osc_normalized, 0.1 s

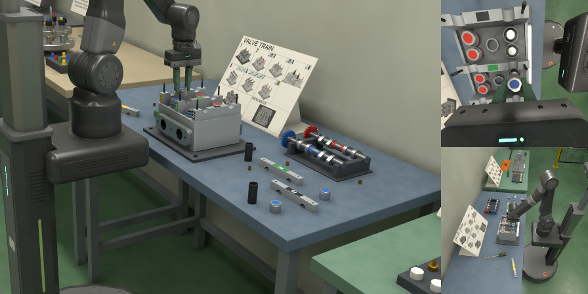R 361 8 180, 0 -1 -100, -100 2 0, 29. Base. Camera -646 -1531 695, 57 74 -36, 81 -59 5

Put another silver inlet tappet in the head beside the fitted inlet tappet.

[-0.003, 0.001, -0.033, 0.000, 0.000, 0.000, 1.00, 0.000, 0.000, 0.000]
